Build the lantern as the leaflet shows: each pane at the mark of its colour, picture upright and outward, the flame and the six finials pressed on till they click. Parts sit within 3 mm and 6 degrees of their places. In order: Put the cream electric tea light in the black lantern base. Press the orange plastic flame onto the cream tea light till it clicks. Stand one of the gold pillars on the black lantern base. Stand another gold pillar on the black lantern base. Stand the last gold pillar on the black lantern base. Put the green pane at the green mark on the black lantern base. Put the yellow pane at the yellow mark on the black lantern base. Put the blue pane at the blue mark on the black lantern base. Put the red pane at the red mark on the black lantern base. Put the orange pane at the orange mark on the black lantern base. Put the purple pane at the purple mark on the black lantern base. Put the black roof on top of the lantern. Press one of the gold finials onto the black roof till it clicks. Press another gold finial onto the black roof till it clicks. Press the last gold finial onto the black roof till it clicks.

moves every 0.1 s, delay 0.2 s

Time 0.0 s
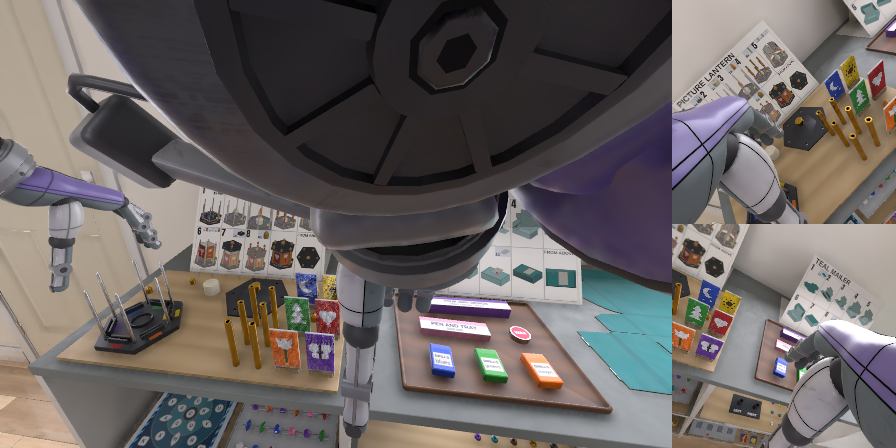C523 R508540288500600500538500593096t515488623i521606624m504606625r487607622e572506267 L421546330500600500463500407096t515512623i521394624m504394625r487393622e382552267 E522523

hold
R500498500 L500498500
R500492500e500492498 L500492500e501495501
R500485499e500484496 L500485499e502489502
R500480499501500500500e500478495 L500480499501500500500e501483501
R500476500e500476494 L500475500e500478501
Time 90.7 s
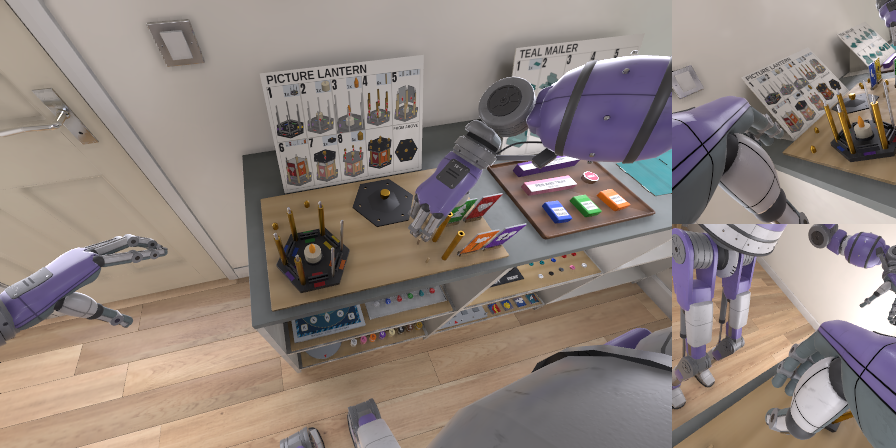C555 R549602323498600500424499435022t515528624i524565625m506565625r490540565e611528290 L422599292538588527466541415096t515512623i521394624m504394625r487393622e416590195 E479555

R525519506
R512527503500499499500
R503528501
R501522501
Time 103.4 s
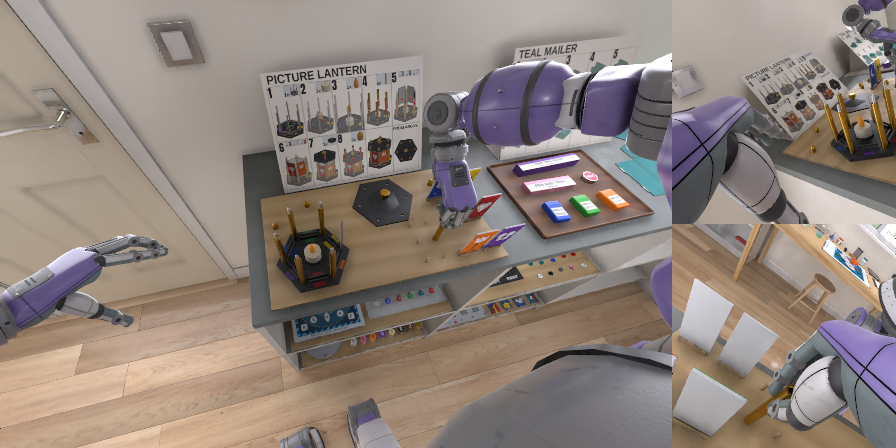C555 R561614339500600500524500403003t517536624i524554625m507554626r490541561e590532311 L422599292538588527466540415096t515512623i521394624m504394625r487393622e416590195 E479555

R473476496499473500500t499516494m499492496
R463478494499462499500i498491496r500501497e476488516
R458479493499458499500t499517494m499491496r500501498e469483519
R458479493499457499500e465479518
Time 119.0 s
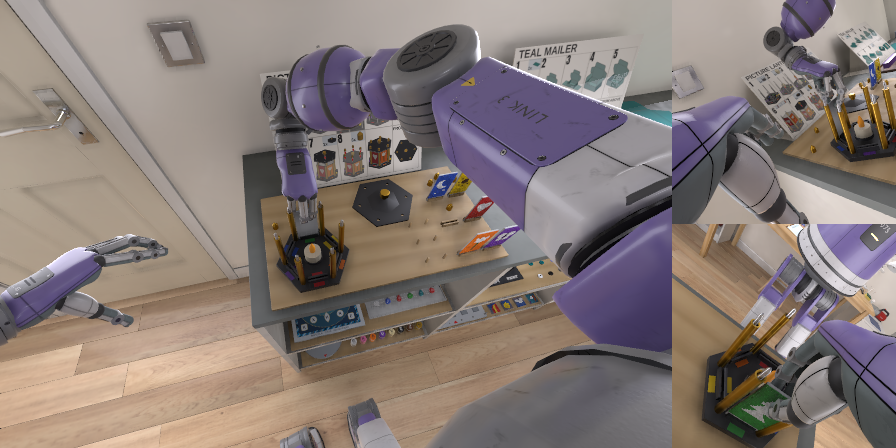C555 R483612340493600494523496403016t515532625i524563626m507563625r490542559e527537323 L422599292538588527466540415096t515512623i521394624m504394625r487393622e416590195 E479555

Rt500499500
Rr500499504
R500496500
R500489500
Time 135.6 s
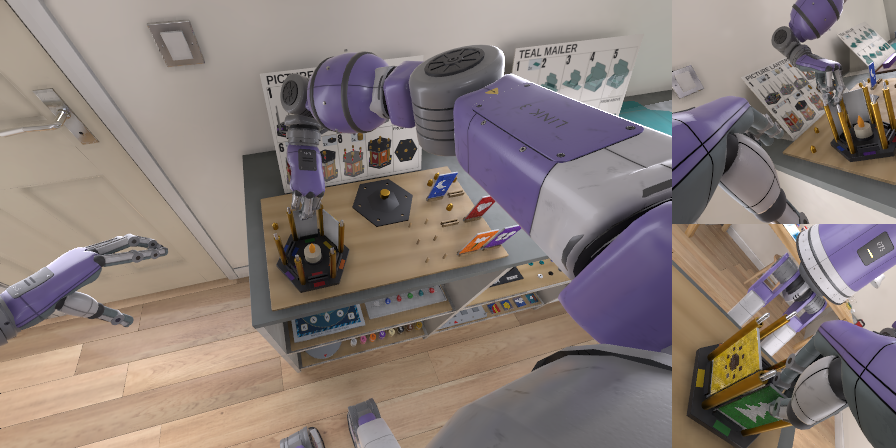C555 R483611339477596486523492403000t515538624i524552626m507553625r490541558e534540324 L422599292538588527466540415096t515512623i521394624m504394625r487393622e416590195 E479555

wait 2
R501500500501500500500
R501501500501501500500
R501502500501501500500
R501502500501501500500
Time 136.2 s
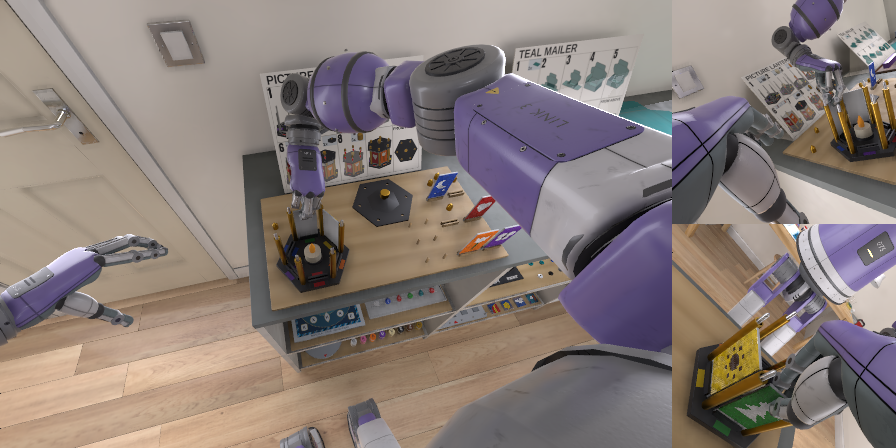C555 R483611339477596487523493403000t515538624i524552626m507553625r490542556e535540324 L422599292538588527466540415096t515512623i521394624m504394625r487393622e416590195 E479555

R501501500501501500500
hold
hold
Rt501512496i498494498m499495498r500501500
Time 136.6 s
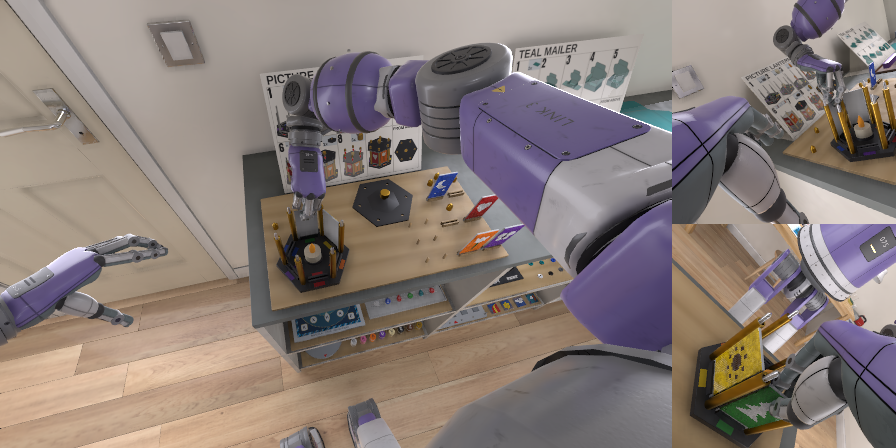C555 R483612339476597489522494403000t515538624i524552626m507553625r490542556e536540324 L422599292538588527466540415096t515512623i521394624m504394625r487393622e416590195 E479555

Rt500504499i499498499m500498499
Rt500499500i500501500m500501500r500499500
Rt500499500i500501500m500501500r500499500
Rt500498500i500502500m500502500
Rt500498500i500503500m500503500
Rt500495500i500507500m500507500r500500502
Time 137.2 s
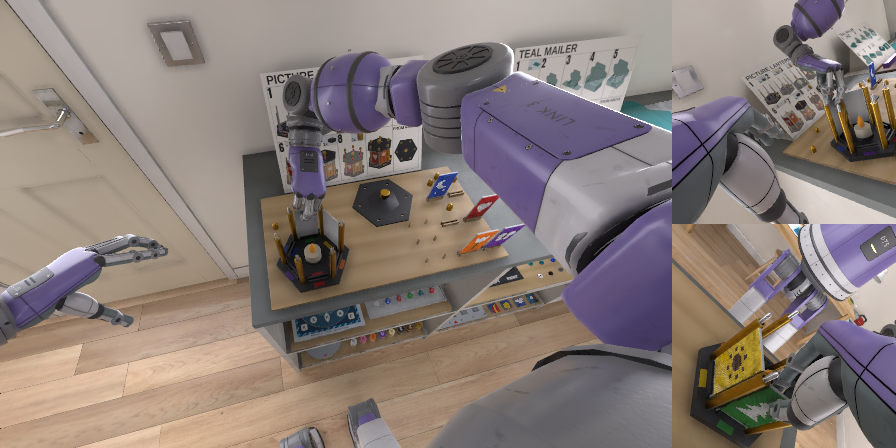C555 R483612339476597489522494403003t515536624i524553626m507554625r490542556e536540324 L422599292538588527466540415096t515512623i521394624m504394625r487393622e416590195 E479555

Rt500491500i500513500m500510500r500499505
Rt500494500i500510500r500499507
Rt500497500
Ri500501500r500499505
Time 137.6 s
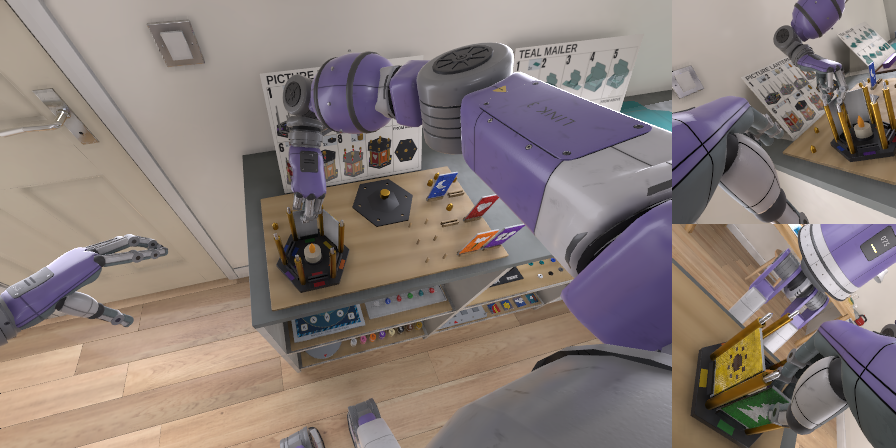C555 R484612339476597489522494403014t515531624i524560626m507561625r490541558e536540324 L422599292538588527466540415096t515512623i521394624m504394625r487393622e416590195 E479555

hold
R499499500
R500492500r500500501
R500483500e505487503
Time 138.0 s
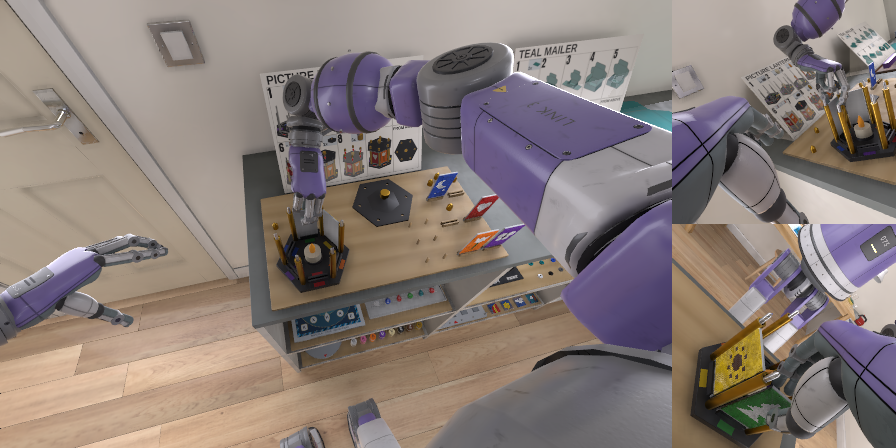C555 R483612339476597489522494403023t515528624i524566626m507565625r490540565e536540324 L422599292538588527466540415096t515512623i521394624m504394625r487393622e416590195 E479555

R500470500m499500500e508479504
R501459500500499500500
R506460503500493500500
R513469506500485499500
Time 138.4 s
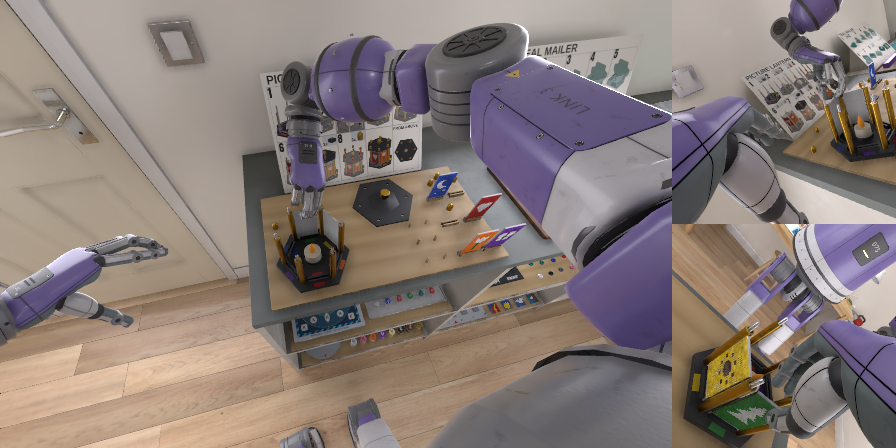C555 R483604339476597489522494403023t515528624i524566626m507565625r490540566e538535325 L422599292538588527466540415096t515512623i521394624m504394625r487393622e416590195 E479555

R523484510500474498500
R531496513500465498500
R535504514501460498500e490490500
R537505515502458498500e497485500
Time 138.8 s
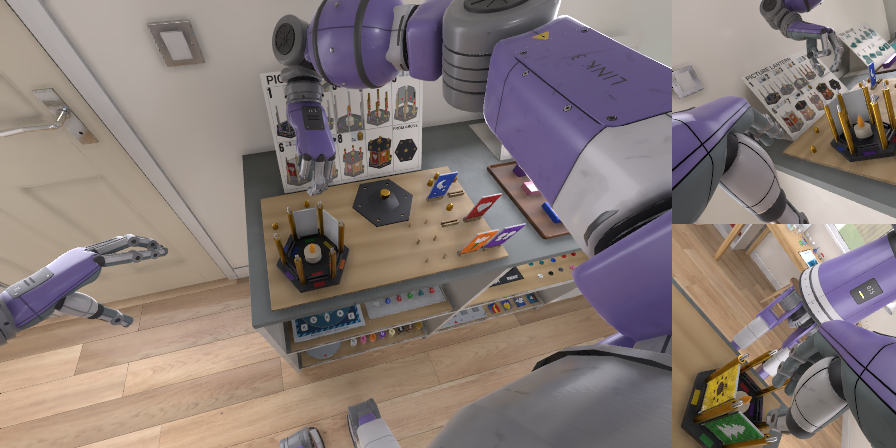C555 R490591342480597485544495410023t515528624i524566626m506565625r490540566e538527326 L422599292538588527466540415096t515512623i521394624m504394625r487393622e416590195 E479555

R538505515502457497500e507486500
R538507515502458498500e516488501
R538507515502457498500
R539505515503457499500
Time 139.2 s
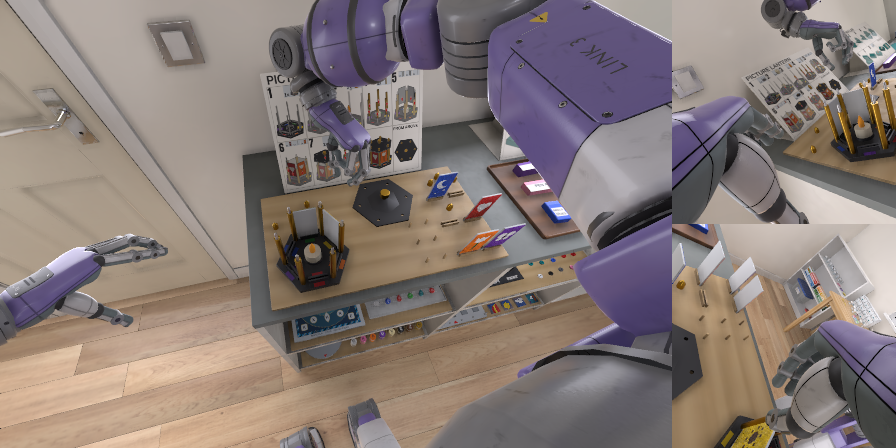C555 R506592348495598479587494452023t515528624i524566626m506565625r490540566e538522326 L422599292538588527466540415096t515512623i521394624m504394625r487393622e416590195 E479555

R538506513503458499500
R539506513502457500500
R538506514502458500500
R538506513502458501500e559503486
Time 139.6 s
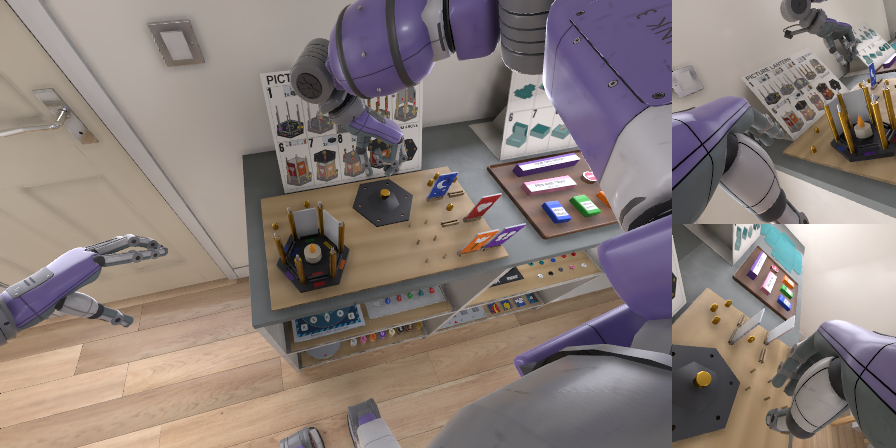C555 R526595356511598485597493522023t515528624i524566626m506565625r490540566e556514324 L422599292538588527466541415096t515512623i521394624m504394625r487393622e416590195 E479555

R538507512502458502500e571518478
R540507513503458502500e575523467
R540505513503458502500e572520457
R540505513502459502500e565518450
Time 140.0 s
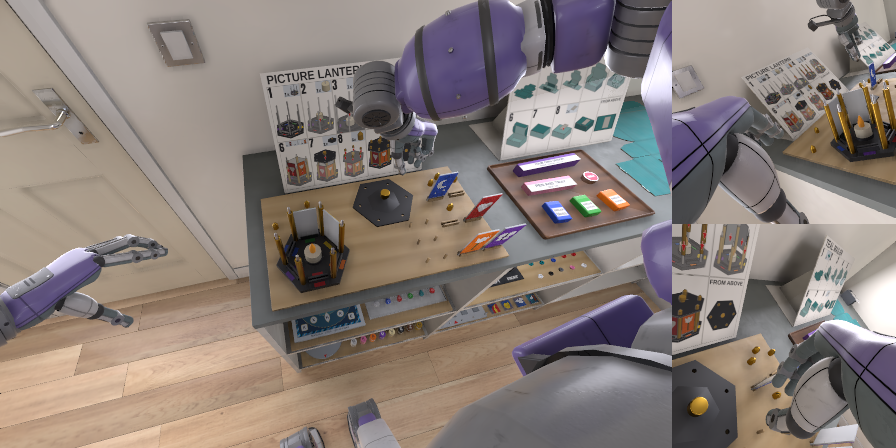C555 R543598362515599496564494577023t515528624i524566626m506565625r490540566e585519315 L422599292539588527466541415096t515512623i521394624m504394625r487393622e416590194 E479555

R540507514501458503500e556518446
R539507513501460503500e543512450
R535509511501467503500e527508463
R524514508501477502500
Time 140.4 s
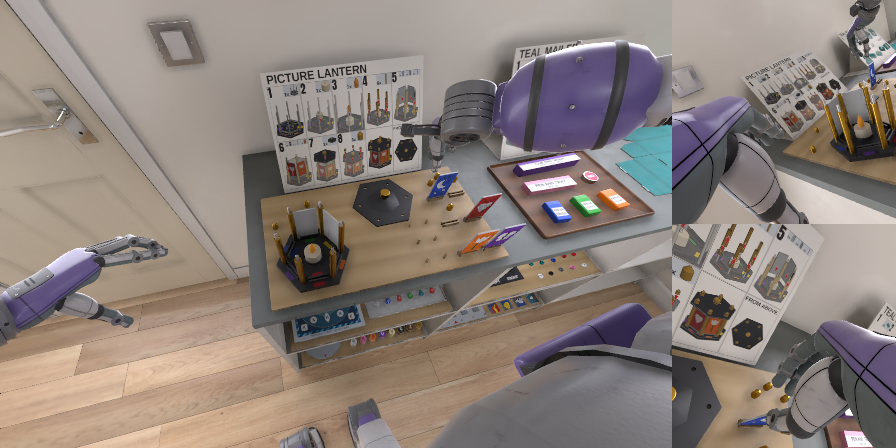C555 R559600368512599506506493600023t515528624i524566626m506565625r490540566e608526294 L421599292538588527466541415096t515512623i521394624m504394625r487393622e416590195 E479555

R513521506501488502500
R506530502500496501500
R502526501
R500517501
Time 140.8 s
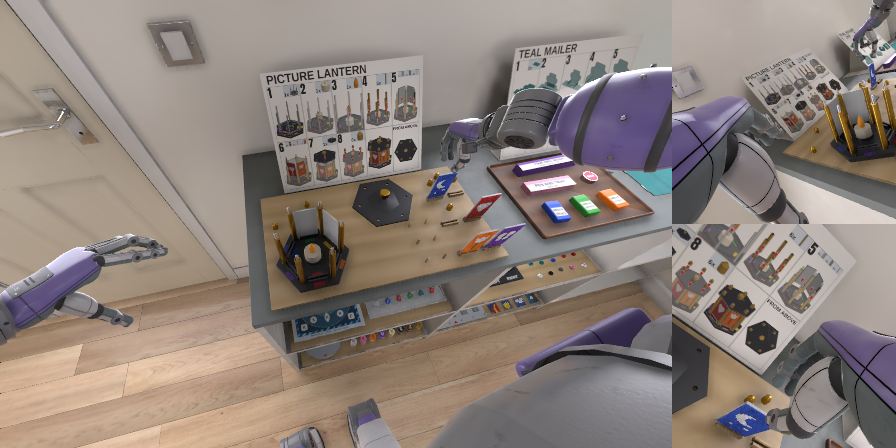C555 R567606371507599510477492597023t515528624i524566626m506565625r490540566e611527289 L421599292538588527466541415096t515512623i521394624m504394625r487393622e416590195 E479555

R500508500
hold
R501500500500500500500
hold
